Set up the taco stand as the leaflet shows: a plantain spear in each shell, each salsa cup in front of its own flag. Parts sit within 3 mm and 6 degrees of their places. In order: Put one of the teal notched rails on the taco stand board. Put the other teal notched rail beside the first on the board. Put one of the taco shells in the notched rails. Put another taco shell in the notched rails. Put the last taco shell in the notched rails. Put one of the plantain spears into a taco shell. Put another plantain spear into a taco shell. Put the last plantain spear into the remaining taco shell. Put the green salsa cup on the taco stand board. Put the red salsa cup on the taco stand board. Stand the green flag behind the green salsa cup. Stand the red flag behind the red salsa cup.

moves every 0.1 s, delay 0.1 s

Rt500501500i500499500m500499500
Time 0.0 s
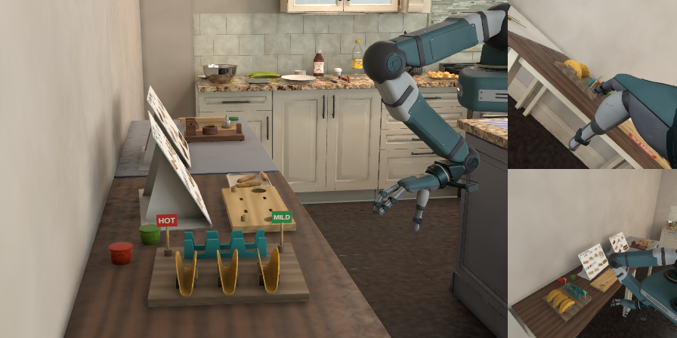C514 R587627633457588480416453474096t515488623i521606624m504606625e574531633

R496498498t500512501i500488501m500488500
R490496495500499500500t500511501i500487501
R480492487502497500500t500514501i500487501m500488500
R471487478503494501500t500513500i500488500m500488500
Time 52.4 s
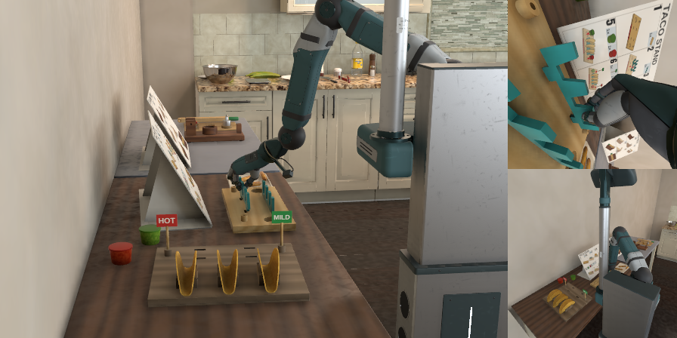C514 R489627712486580559401493486004t515536624i522554626m504557625e549502675

R500504500
R500506500
R501508500
R501509501
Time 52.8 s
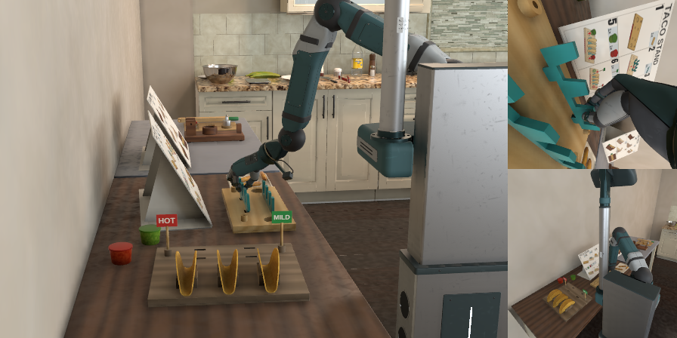C514 R489629712486579559401493486004t515536624i522554626m504557625e549503675

R500507501
R500504500
hold
hold
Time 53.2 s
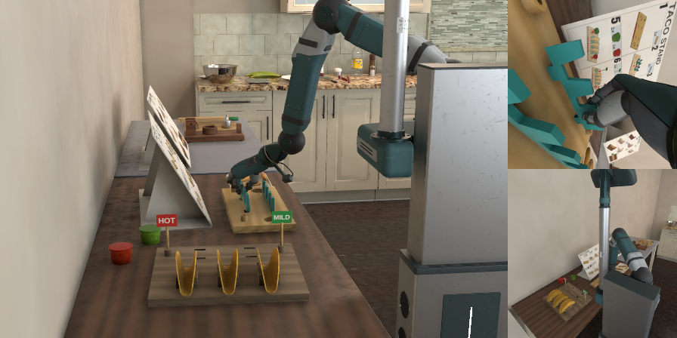C514 R489630712486579559401493486004t515536624i522554626m504557625e548504675

hold
R501497500
R501492500
R501489500
R501490500
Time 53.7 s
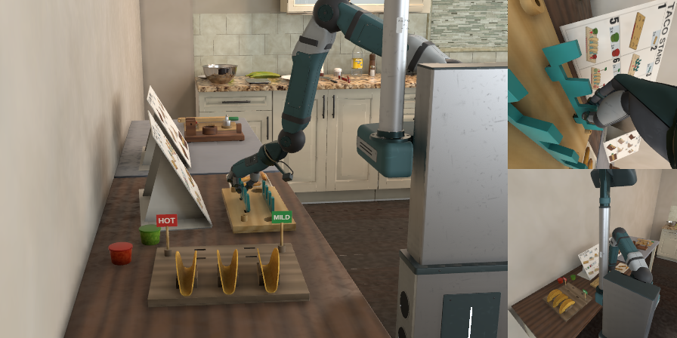C514 R489629712486580559401493487004t515536624i522554626m504557625e549503675

R500494500
Rt502508498m500497499
hold
hold
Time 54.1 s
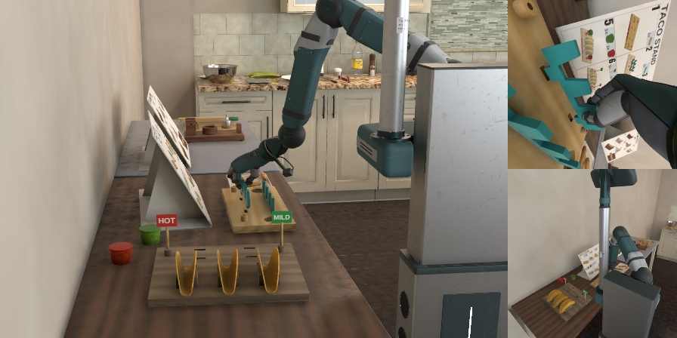C514 R489626712486580559401493487004t515536624i522554626m504557625e550501674

hold
hold
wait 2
R500500500499501501500
R500501500
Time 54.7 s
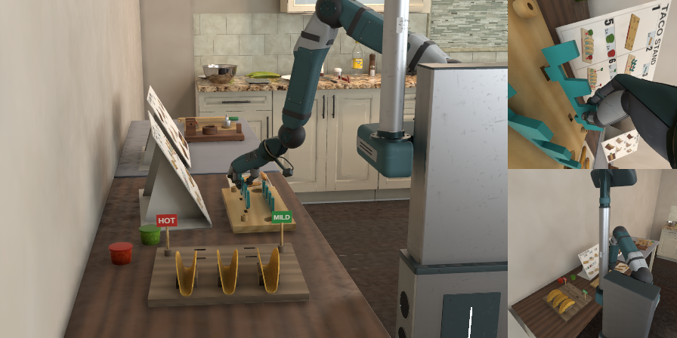C514 R489626712486580559401493487004t515536624i522554626m504556625e550501674

R500502500499501501500
hold
hold
hold
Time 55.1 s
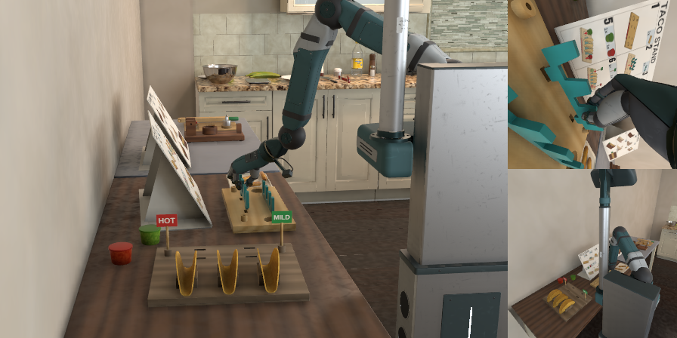C514 R489627712486580558401491488004t515536624i522554626m504556625e549501675

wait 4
R500502501
R500504501
R500505500
R500505500
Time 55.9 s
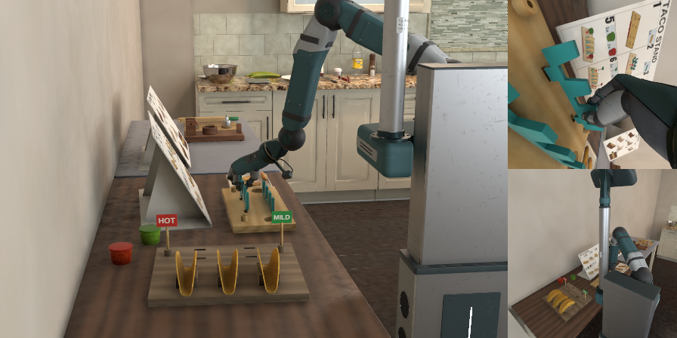C514 R489628713486580558401491488004t515536624i522554626m504556625e549502675

R500505500
R500504500
R500504500
R500505500
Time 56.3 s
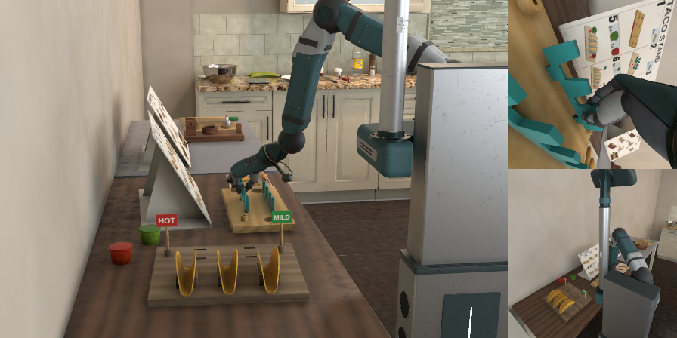C514 R489630713486580558401491488004t515536624i522554626m504556625e548504675

R500506500
R501507501
hold
hold
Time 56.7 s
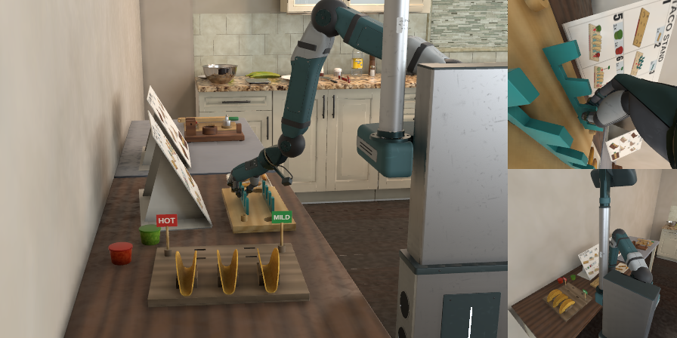C514 R489633713486580558401492488004t516536624i522554626m504556625e547506676

hold
hold
hold
R500500500t501504499i499496499m500499500
Rt501500500i500500501m500499500
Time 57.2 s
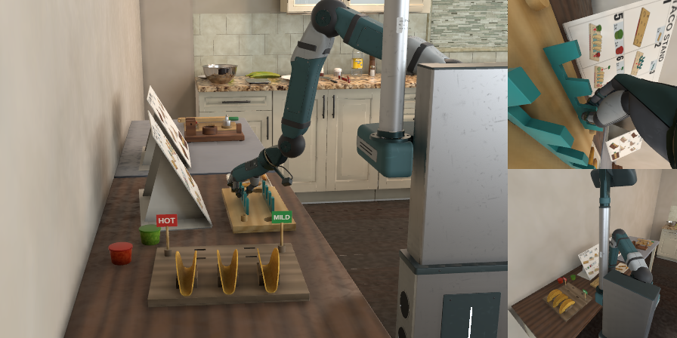C514 R489633713486580558401491488004t516536624i522554626m504556625e547506676

Rt500498500i500502500m500502500
Rt500496500i500505500m500504500
Rt500492499i500508498m500509499
Rt500494500i500511499m500507500
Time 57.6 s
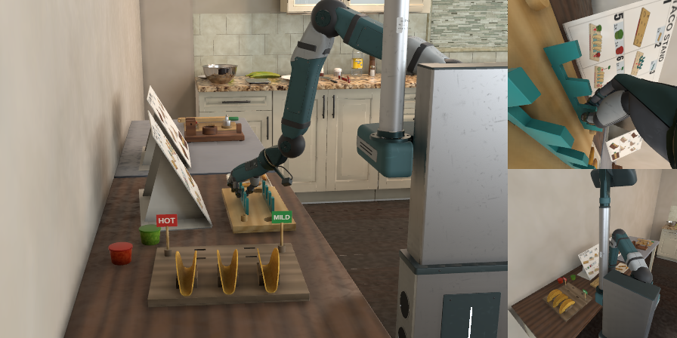C514 R489633713486580558401491488008t516533625i522556626m504558625e547507676

Rt500498500i500507499
Ri500503500
hold
hold
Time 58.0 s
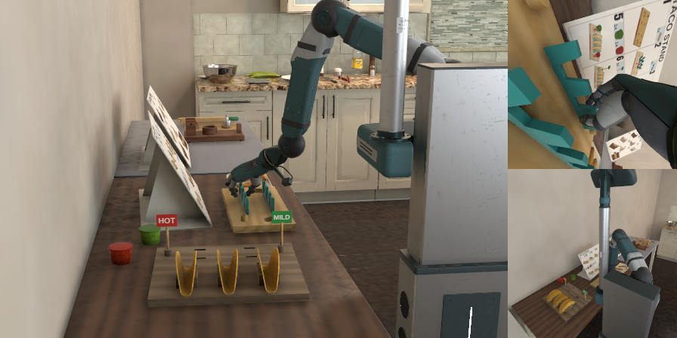C514 R489633713486580558401491488021t516529624i522565625m504564625e547507676

R500492500
R500484500t500494500i500506500m500506500
R500477497497502501500t500484500i500516500m500516500
R499473493493505503500
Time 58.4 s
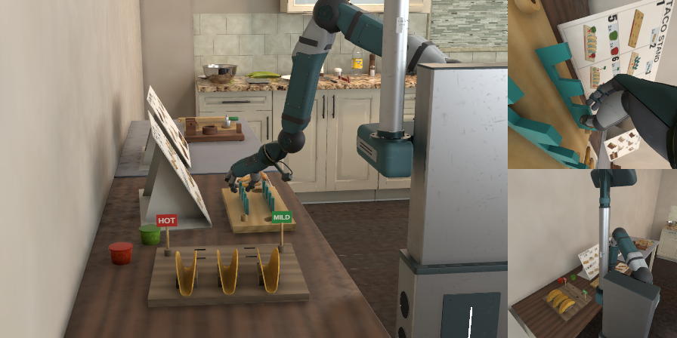C514 R489628713486580558401491489025t515527624i522567625m504567625e548504676

R495475488489507505500
R493480483486508506500
R492484479485509506500
R492486478485509506500
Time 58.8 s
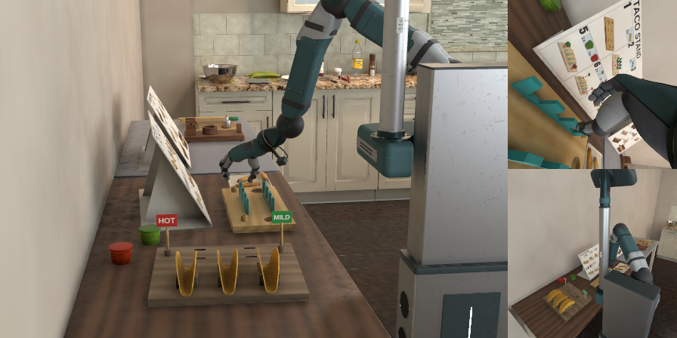C514 R486619706485588545402483502051t516514624i522580625m504580625e552495671

R492489477485508505500
R492491476485508505500
R492492476484509505500
R491492476484509506500
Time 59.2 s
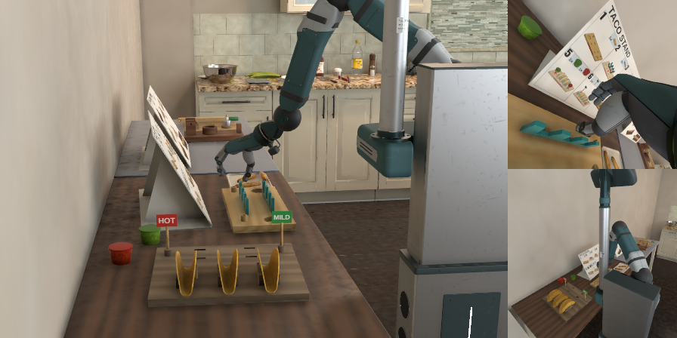C514 R483614696482595526404477519052t516513624i522580625m504580625e554490666

R491493475485509505500
R491493475485509505500
R491494475485509504500
R491495475484509504500
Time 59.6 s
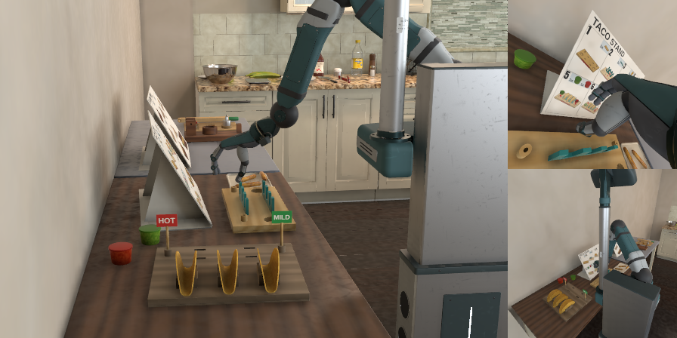C514 R479611685477597506410477537052t516513624i522581625m504580625e554488662

R491495475484509504500
R491495474485509504500
R491495474485509503500
R491495474484509503500
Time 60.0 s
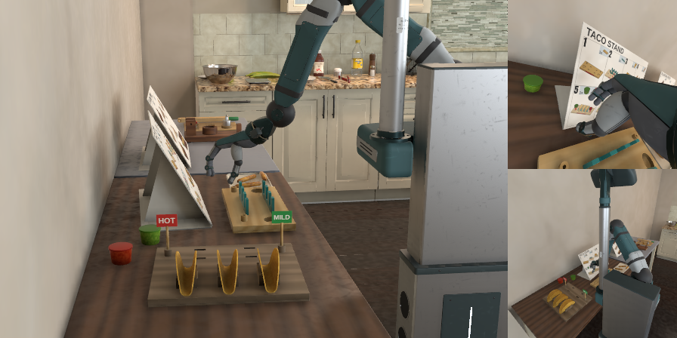C514 R475609673471595486417483554052t516513624i522581625m504580625e554487657

R491495474484509503500
R492495475485509502500
R493496478487507502500
R494497482490506502500
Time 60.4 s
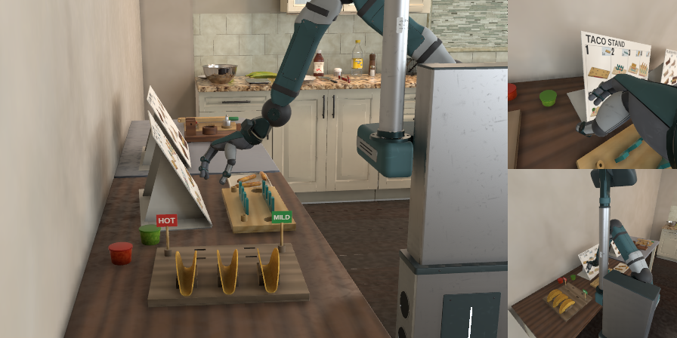C514 R471607662465589470426494567052t516513624i522581625m504580625e553486653

R496498487492504501500
R498499492495503500500
hold
hold
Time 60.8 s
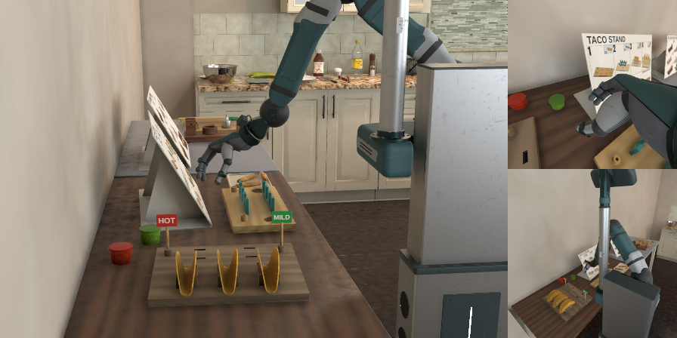C514 R469606657462585463430500571052t516513624i522581625m504580625e553486650

hold
B503500505
B510500518
R500500500 B521501536
R499500500 B530501551
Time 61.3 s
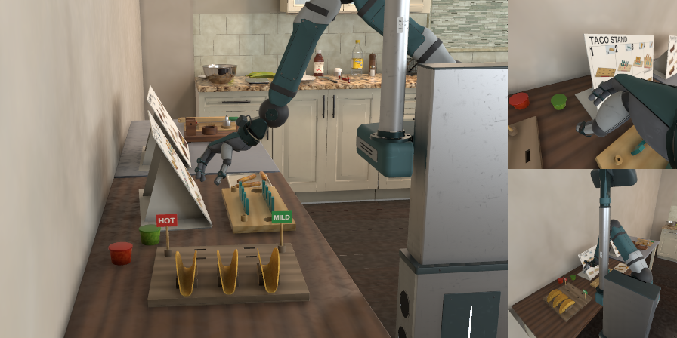C514 R469606655463585462429500570052t516513624i522581625m504580625e552486651

B536502559
R500500500 B537502562
R501500499500500500500 B535502558
B529501547
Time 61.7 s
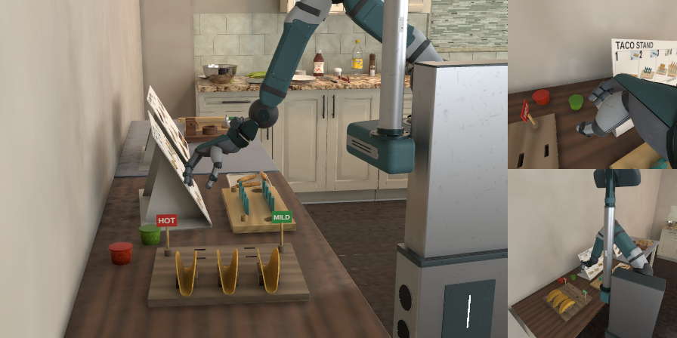C514 R463606644470585456418500557052t516513624i522581625m504580625e546486654

B519501532
R500500500 B509500515
B511500512
R501499500 B524501523
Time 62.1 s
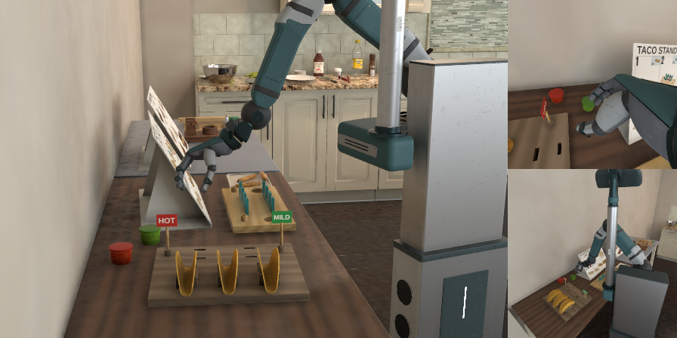C514 R460606637475585453412500548052t516513624i522581625m504580625e542486655

R499500503 B539502539
R498501503 B547502546
B547502545
B538501537
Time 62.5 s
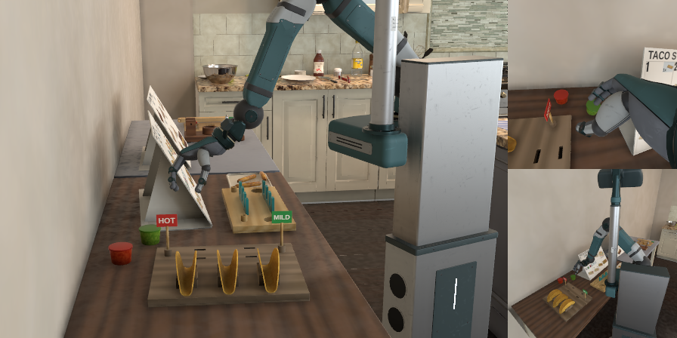C514 R456606636479585451408500539052t516513624i522581625m504580625e535486661

B522501522
R501499500
hold
hold
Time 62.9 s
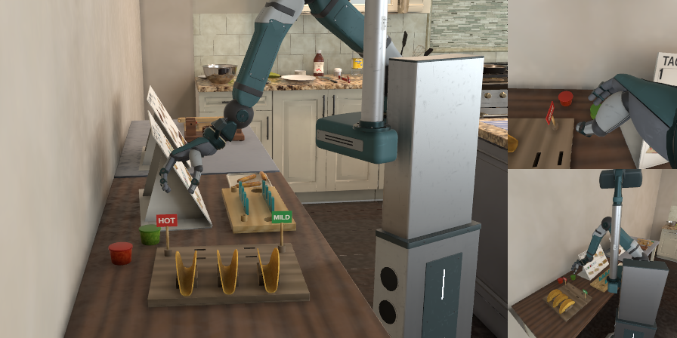C514 R452606634483585450405500532052t516513624i522581625m504580625e530486666

hold
hold
hold
hold
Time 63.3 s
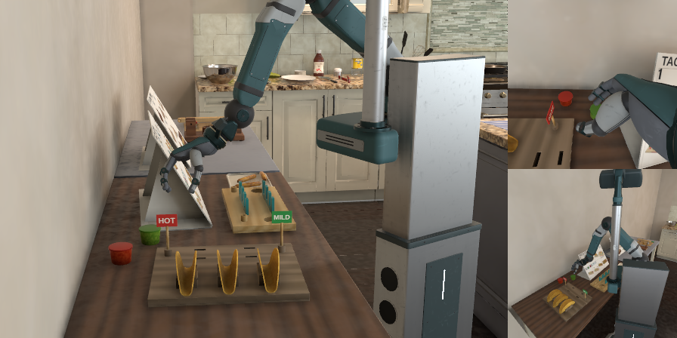C514 R452606634483585450405500532052t516513624i522581625m504580625e530486666

R503501495500499500500
R507502488500497500500
R514503477500495500500
R520503468500493500500
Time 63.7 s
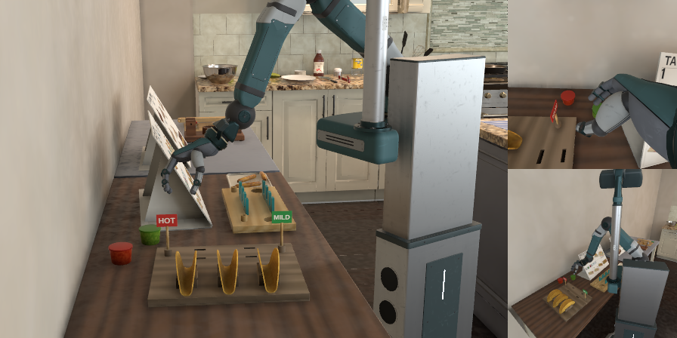C514 R454606631484585450405500530052t516513624i522581625m504580625e530486664

R524504462500491500500
R525505458500490500500
R526506457500490500500
R526506457499490500500
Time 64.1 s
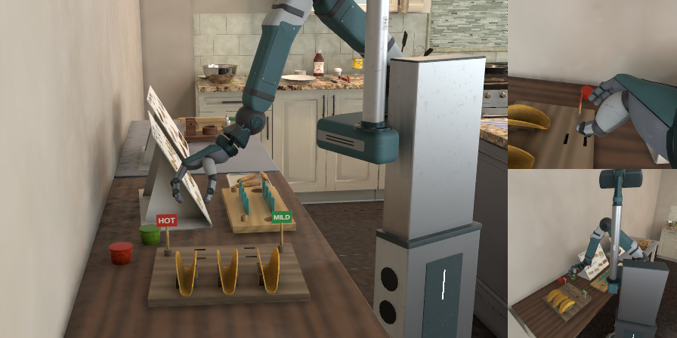C514 R464608616490585448402500518052t516513624i522581625m504580625e533486657

R526506457499490500500
R526506457499490500500
R525508458500491500500
R523508460500491500500
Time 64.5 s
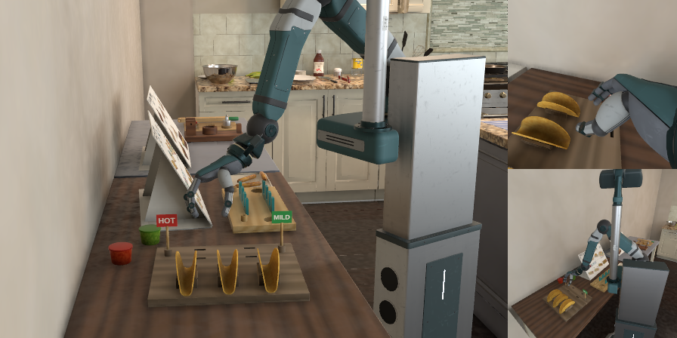C514 R475611598498585447400500504052t516513624i522581625m504580625e535488648

R520509467500493500500
R516510475500495500500
R510509484499497500500
R506508492500498500500
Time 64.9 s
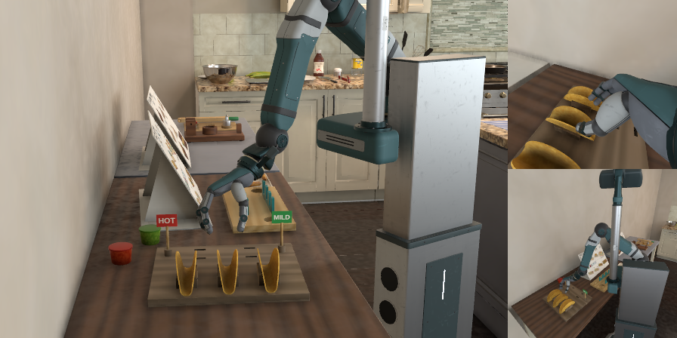C514 R483615584504585447400500493052t516513624i522581625m504580625e537492640

R503505496500499500500
hold
hold
hold
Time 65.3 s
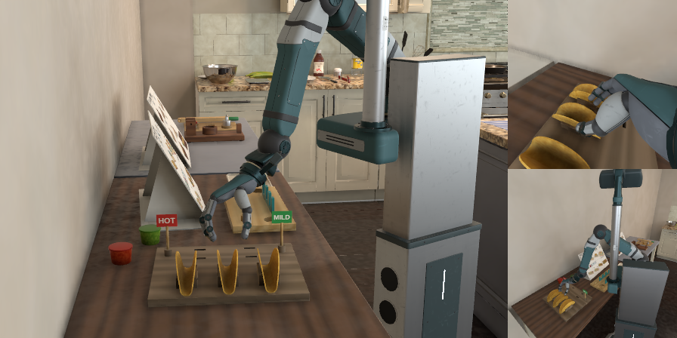C514 R485618582505585447400500491052t516513624i522581625m504580625e537494638

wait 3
R498506502
R496513503500501500500
R497517503
R498519502
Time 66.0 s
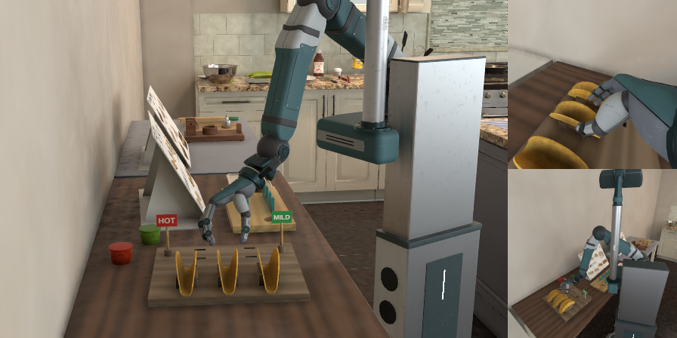C514 R483621583504585447400500492052t516513624i522581625m504580625e536496638

R499516501
R500512501
R501507501
hold
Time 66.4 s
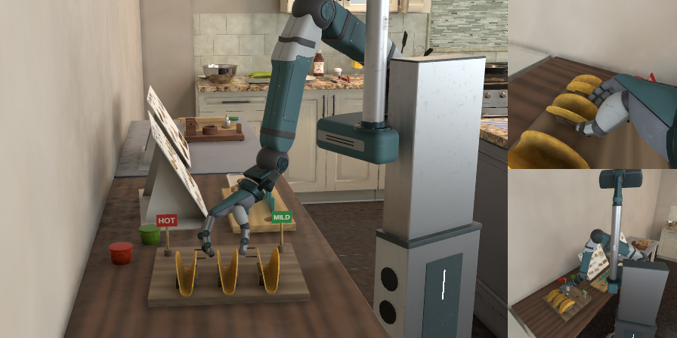C514 R483628583504585447400500492052t516513624i522581625m504580625e533502636

hold
Rt500506500i500495500m500495500
hold
Rm500495500
Rt499504500i500495500m500495500
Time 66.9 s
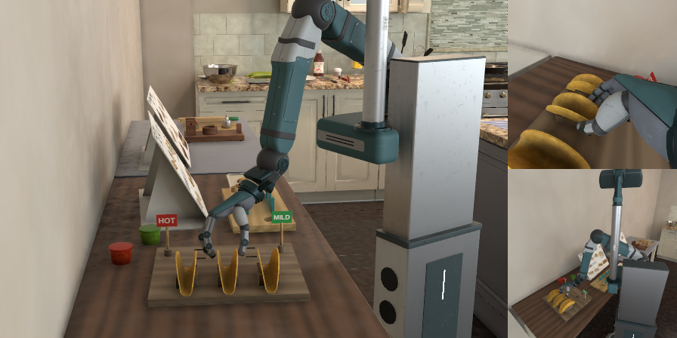C514 R483628583504585447400500492045t516517624i522577625m504577625e533502636

Rt499504500i500495500m500495500
Rt500504500m500495500
Rt500499500i499500500m500495500
Rt500501500i500499500m500499500
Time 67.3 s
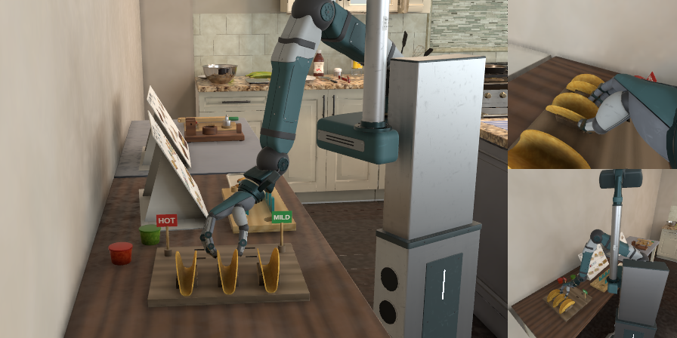C514 R483628583504585447400500492037t515520625i522573625m504572625e533502636

Rt500505499i500498499
Ri500497500
Rt500506499m500499499
Rm500498499
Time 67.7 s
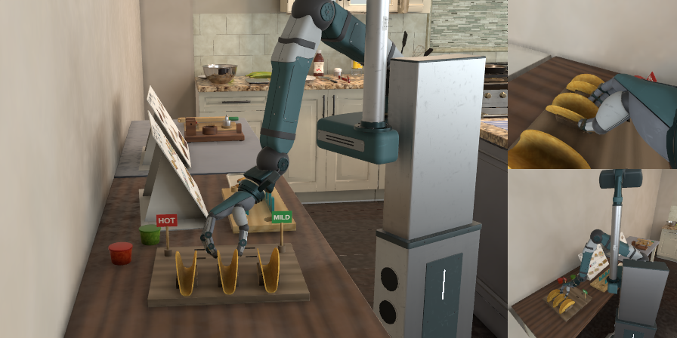C514 R483628583504585447400500492036t515521624i521572625m504571626e533502636

Rt500504499
hold
hold
R500492500
R500484500
